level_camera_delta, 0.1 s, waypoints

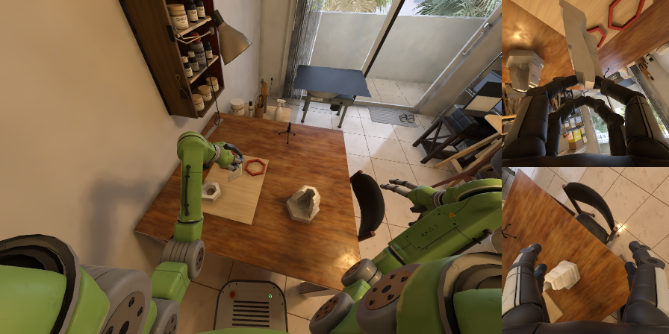R 529 535 271, 17 88 44, 45 33 -83, 126, tips 18 -74 147, 18 74 147, -18 74 147, -18 -74 147. L -60 521 472, 43 74 52, -50 -28 82, 18, tips 18 17 145, 18 -17 145, -18 -5 145, -18 4 145. Base. Camera 861, 0 78 63, 100 0 0

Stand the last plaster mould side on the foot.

R499500500500500500500i500500500m500500500 L498500500500499500486t500472484i500543472m500541467r500459466 B508519458
